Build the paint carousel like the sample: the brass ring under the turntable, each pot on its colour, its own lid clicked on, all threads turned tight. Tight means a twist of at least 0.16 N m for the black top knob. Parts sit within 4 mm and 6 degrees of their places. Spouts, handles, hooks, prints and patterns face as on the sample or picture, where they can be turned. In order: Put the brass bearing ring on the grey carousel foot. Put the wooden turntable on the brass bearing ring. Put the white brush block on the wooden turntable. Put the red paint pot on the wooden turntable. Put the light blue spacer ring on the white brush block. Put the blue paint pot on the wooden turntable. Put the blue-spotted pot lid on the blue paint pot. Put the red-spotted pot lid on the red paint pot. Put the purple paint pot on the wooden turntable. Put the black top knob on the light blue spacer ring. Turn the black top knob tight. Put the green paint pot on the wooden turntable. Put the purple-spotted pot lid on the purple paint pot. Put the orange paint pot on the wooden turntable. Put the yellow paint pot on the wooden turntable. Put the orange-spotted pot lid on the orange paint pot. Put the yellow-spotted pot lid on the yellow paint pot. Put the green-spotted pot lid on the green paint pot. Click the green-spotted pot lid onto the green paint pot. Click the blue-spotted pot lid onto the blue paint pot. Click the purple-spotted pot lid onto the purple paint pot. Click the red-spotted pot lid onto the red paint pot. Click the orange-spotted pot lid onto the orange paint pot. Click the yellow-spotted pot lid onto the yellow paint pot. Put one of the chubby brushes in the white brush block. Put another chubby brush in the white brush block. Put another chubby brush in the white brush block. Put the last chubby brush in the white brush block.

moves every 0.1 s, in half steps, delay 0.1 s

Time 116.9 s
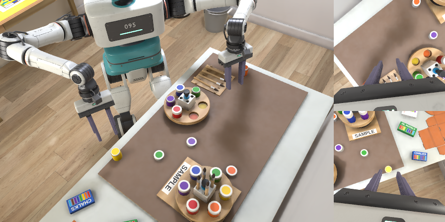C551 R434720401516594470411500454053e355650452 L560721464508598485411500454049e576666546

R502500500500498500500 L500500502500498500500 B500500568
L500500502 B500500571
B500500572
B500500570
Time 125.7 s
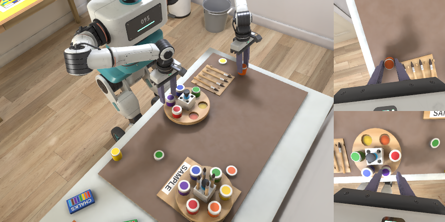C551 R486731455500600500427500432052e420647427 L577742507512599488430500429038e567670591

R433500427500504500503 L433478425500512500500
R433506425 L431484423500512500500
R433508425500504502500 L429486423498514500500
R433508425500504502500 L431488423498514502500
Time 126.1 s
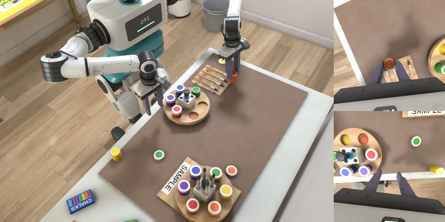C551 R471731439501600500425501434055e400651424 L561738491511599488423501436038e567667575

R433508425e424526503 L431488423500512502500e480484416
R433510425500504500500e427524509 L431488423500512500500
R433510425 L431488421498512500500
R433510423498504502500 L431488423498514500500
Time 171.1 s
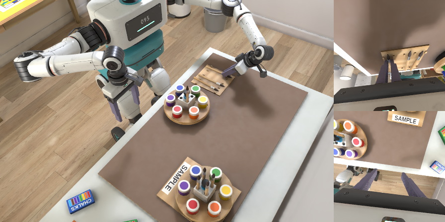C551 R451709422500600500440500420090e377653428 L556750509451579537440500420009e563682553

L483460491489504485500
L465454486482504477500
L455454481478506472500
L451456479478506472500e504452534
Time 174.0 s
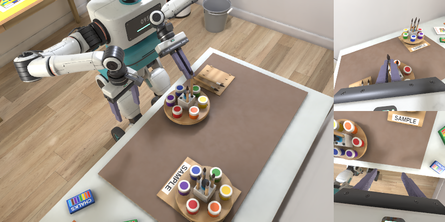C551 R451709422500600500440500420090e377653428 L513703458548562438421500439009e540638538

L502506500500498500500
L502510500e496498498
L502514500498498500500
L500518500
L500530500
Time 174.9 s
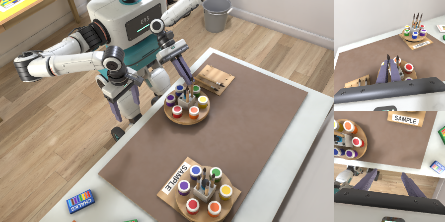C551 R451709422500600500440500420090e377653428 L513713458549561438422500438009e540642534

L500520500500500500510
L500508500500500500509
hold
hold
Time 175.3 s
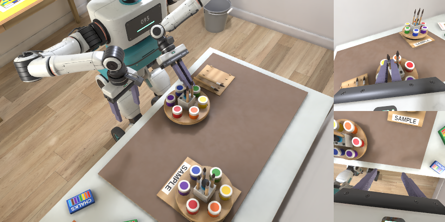C551 R451709422500600500440500420090e377653428 L513718458550561438422500438019e539645532

L498498502
L491490511
L487482521502500502500
L492486528508498507500
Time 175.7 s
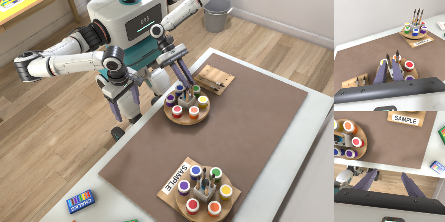C551 R451709422500600500440500420090e377653428 L512717459549561438422500438018e539644532

L504498532515496513500
L520514531523496518500
L528524528527494522500
L532528526526494524500
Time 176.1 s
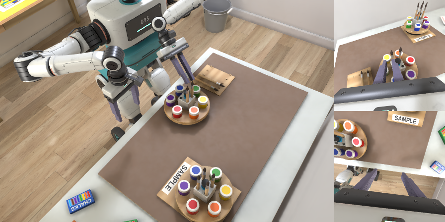C551 R451709422500600500440500420090e377653428 L513716466545571446423500436018e544643538

L532528526526494524503
L530528526526494524500
L530526526526494524500
L530526528526494526500
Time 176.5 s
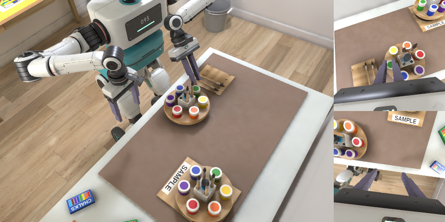C551 R451709422500600500440500420090e377653428 L520722472532588464426500433018e552648546

L530524528526494526500
L528524528526494524500
L528524526524494524500
L528524526524494526500
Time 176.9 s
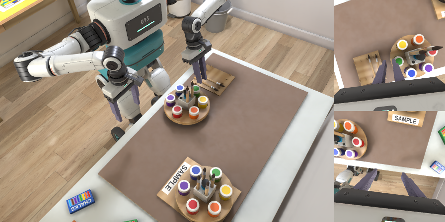C551 R451709422500600500440500420090e377653428 L526728478515598484429500429021e557654550

L528522528524494526500
L528522528524492526500
L528522526524494526500
L528520526524494526500
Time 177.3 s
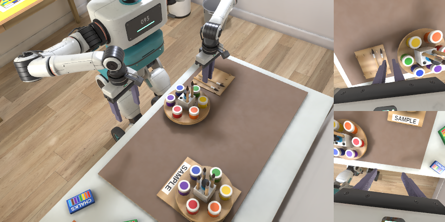C551 R451709422500600500440500420090e377653428 L533733484496600503433499426021e560661552

L528520526524494526500e501524490
L526522526522494526500
L526522524522494526500
L526522524522494528500
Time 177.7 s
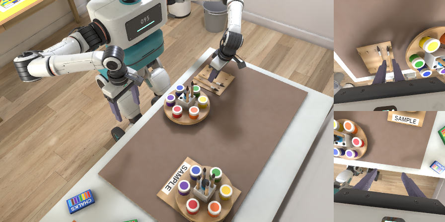C551 R451709422500600500440500420090e377653428 L539737489475595520436500423021e561668550

L524522524522494526500
L521520519518494523500
L515518513513496519500
L509518509509498511500
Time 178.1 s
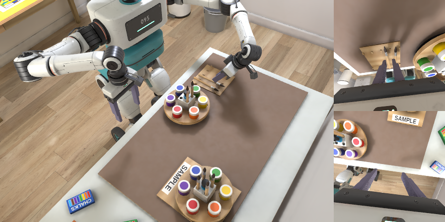C551 R451709422500600500440500420090e377653428 L544742494455583533440500420021e559677544

L504518504506500504500
hold
hold
hold
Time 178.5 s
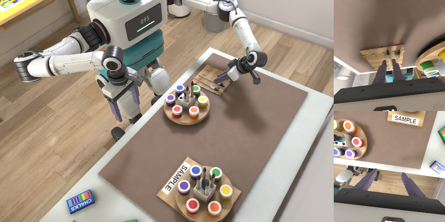C551 R451709422500600500440500420090e377653428 L545745495450579537441500420021e557680541

hold
hold
L500512498500498500500
L502522498
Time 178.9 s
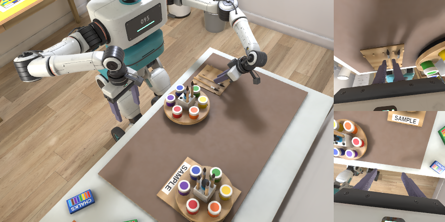C551 R451709422500600500440500420090e377653428 L545745495451579536441500419021e557680541

L502524498
L500520498
L500512500
hold
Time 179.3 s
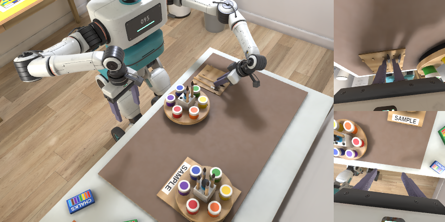C551 R451709422500600500440500420090e377653428 L546750495450579536441500419021e556683541

hold
L500500500500500500479
hold
hold
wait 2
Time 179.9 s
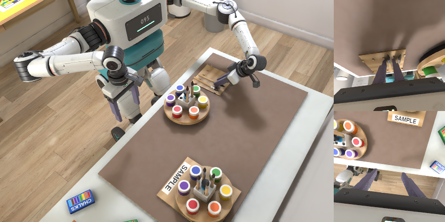C551 R451709422500600500440500420090e377653428 L546750495450579536441500419013e556683541

hold
L500498500
L500486500498502498500
L498470500496502496500
L492458497491504487500
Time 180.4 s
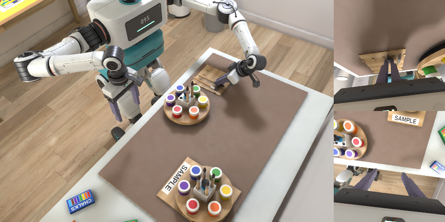C551 R451709422500600500440500420090e377653428 L546749495451579536441500419009e557682541

L484452495483508479500
L474450492480510475500e517440545
L466452492480508475500
L463456489480508475500
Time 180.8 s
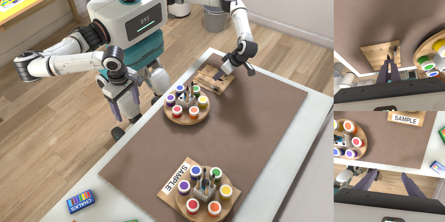C551 R451709422500600500440500420090e377653428 L542739494465589529437500423009e561672549

L461458487478510476500
L459460485478510476500
L457462483476510476500
L459464481476510476500
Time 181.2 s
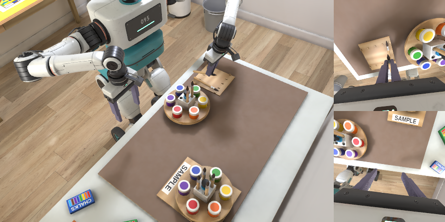C551 R451709422500600500440500420090e377653428 L534730491485598514431500427009e561662554

L459464479476510476500
L460464475476510476500
L462464473475510478500e480456493
L462462469475510480500
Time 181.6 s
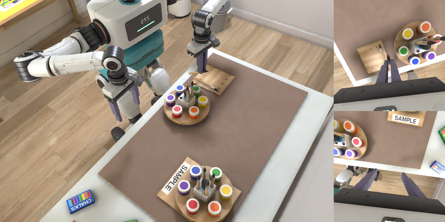C551 R451709422500600500440500420090e377653428 L525722486505600495426500433009e559653555

L464462468473510478500
L464462464473510478500
L467462460473510480500
L469462458473510480500
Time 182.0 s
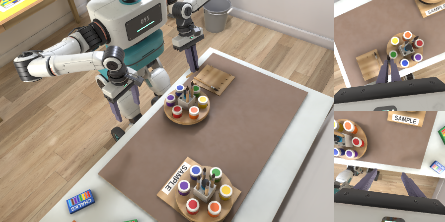C551 R451709422500600500440500420090e377653428 L516713479520595475421500438009e553644552

L467462456471510480500
L467462452469510480500
L469464450471510482500
L469466448471510482500
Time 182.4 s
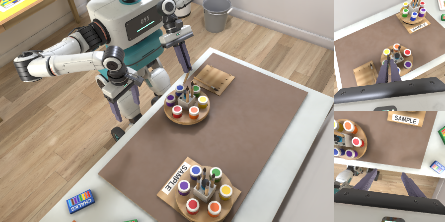C551 R451709422500600500440500420090e377653428 L509705469531583453417500444009e547638547

L469472448471510482500
L475488456475510484500
L480504467479508489500e476496476
L489516481486504493500
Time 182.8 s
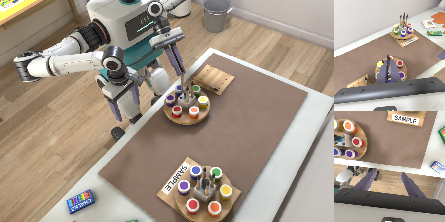C551 R451709422500600500440500420090e377653428 L502700458537565434413500451009e538635539

L496518494494502498500
L500512500
hold
hold
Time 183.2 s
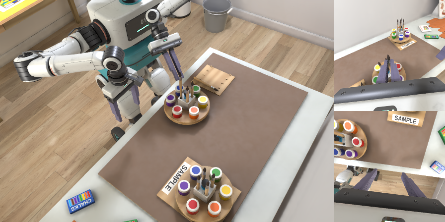C551 R451709422500600500440500420090e377653428 L501702456537561430412500453009e538635538

hold
hold
L500506500
L500512500
L500516502
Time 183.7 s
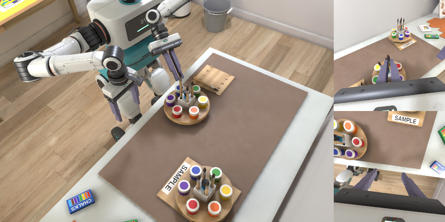C551 R451709422500600500440500420090e377653428 L501703456537562431412500452009e538636538

L500518502
L500528500
L500540500
L500546500
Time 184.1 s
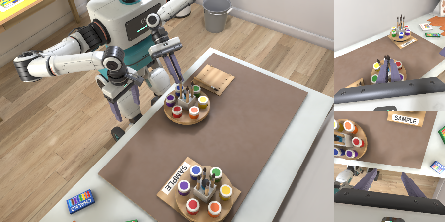C551 R451709422500600500440500420090e377653428 L501709456537562431412500452009e538638536

L500544500
L500532502
L500520502500500500510
L500510500500500500509
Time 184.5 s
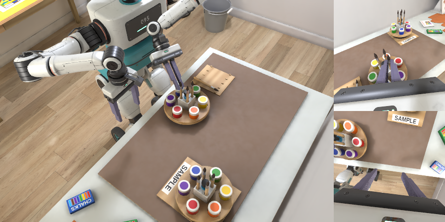C551 R451709422500600500440500420090e377653428 L501717456537561430412500452009e537642532

hold
hold
hold
hold
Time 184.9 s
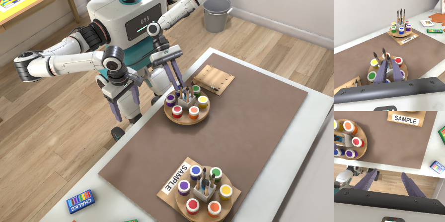C551 R451709422500600500440500420090e377653428 L501718456537561430412500452018e537643531

L498498502
L493488512
L490480523502500502500
L496486536508498505500
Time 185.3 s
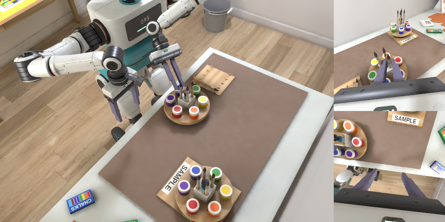C551 R451709422500600500440500420090e377653428 L500716458537562431412500452018e537642531

L505498542517496509500
L517514541525494514500
L525524540529492518500
L530528538531490520500
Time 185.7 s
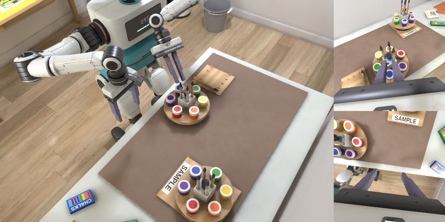C551 R451709422500600500440500420090e377653428 L503717467534574442414500449018e541640537

L530528536531492518503
L530528536531492518500
L530526536531492520500
L530524532531492520500
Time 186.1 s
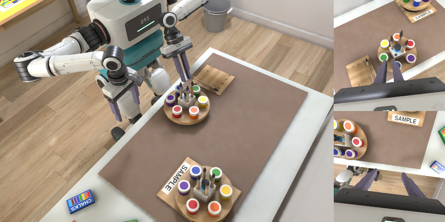C551 R451709422500600500440500420090e377653428 L509723475525589463417500444018e549644544

L530524530529492520500
L530524528529490522500
L530524526529490522500
L531522522529492522500
